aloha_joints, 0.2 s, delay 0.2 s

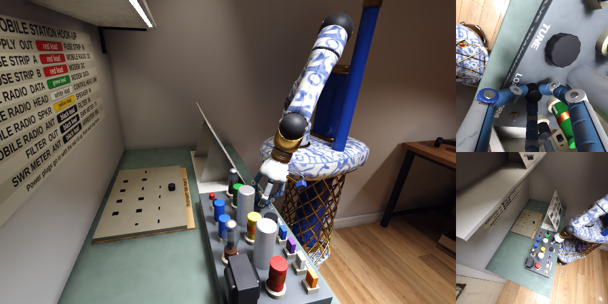R joints -71 33 -32 122 9 21 51, 406 247 70, 27 -7 -96, 93 -25 28, 19, tips 0 -15 145, 16 10 146, -15 9 145. Torso joints 577. Base. Camera 795 711 497, -45 -80 -40, -88 48 3
[-1.236, 0.571, -0.564, 2.128, 0.149, 0.364, 0.898, 0.13, 0.000, -0.015, 0.145, 0.016, 0.010, 0.146, -0.015, 0.009, 0.145, 0.577, 0.000, 0.000, 0.000]

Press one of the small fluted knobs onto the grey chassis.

[-1.244, 0.555, -0.574, 2.126, 0.141, 0.385, 0.900, 0.03, 0.000, -0.007, 0.141, 0.002, 0.002, 0.139, -0.003, 0.001, 0.138, 0.576, 0.000, 0.000, 0.000]
